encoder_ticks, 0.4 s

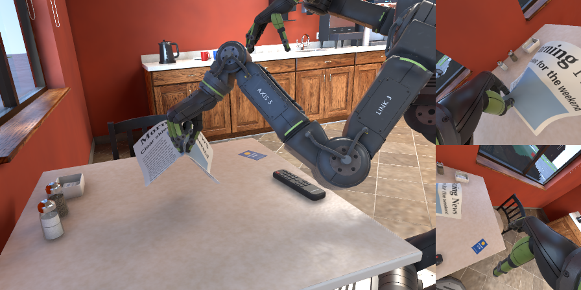R joints 111 9 -79 102 -104 101 -90, 423 56 346, 0 0 -100, 100 0 0, 96, tips 15 -12 123, 21 106 124, 4 106 125, -13 107 122, -28 104 102. L joints 25 37 3 111 15 -101 37, 496 431 155, 8 2 -100, -79 -61 -8, 0, tips 16 -41 123, 16 -55 124, 7 -45 63, -10 -43 56, -22 -41 51. Torso joints 364. Camera 108 993 393, 45 -83 -33, -89 -45 -6
3311,2150,1150,3209,865,3201,1026,96,15,-12,123,21,106,124,4,106,125,-13,107,122,-28,104,102,2337,2472,2083,3307,2217,899,2469,0,16,-41,123,16,-55,124,7,-45,63,-10,-43,56,-22,-41,51,364

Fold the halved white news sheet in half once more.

3310,2150,1150,3209,865,3201,1026,96,15,-12,123,21,106,124,4,106,125,-13,107,122,-28,104,102,2309,2504,2130,3322,2356,1013,2342,0,17,-56,117,19,-39,117,7,-45,63,-10,-44,55,-21,-41,51,364
